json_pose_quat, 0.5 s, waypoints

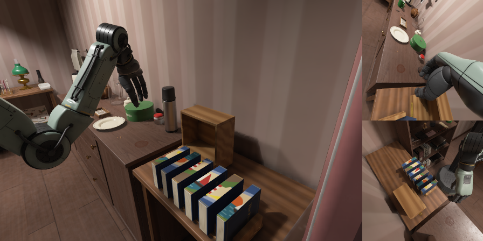R 630 -78 297, 11 -15 -98, 84 54 1, 38, tips 20 27 149, 27 85 150, 5 85 150, -16 86 145. Camera 52 -573 525, 81 42 -40, 44 -90 -6
{"arm": {"position": [0.630, -0.078, 0.297], "rotation": [0.082, 0.476, 0.875, -0.040], "gripper": 0.038, "thumb": [0.020, 0.027, 0.149], "index": [0.027, 0.085, 0.150], "middle": [0.005, 0.085, 0.150], "ring": [-0.016, 0.086, 0.145]}}

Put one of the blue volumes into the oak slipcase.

{"arm": {"position": [0.575, -0.224, 0.186], "rotation": [0.172, 0.283, 0.942, -0.044], "gripper": 0.035, "thumb": [0.020, 0.029, 0.149], "index": [0.027, 0.084, 0.150], "middle": [0.005, 0.084, 0.150], "ring": [-0.016, 0.084, 0.145]}}
